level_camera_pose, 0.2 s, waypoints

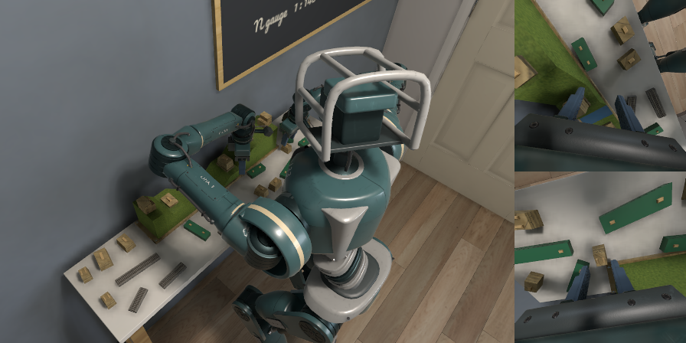R 150 974 1023, -15 98 14, -65 1 -76, 39. L -19 935 855, 0 100 0, 4 0 -100, 56. Base. Camera 1034, 3 75 66, 100 -3 0
R537744506485598514435501424039 L495734464500600500504500400056 B500500500

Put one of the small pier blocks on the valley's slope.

L499734461500600500519500402056
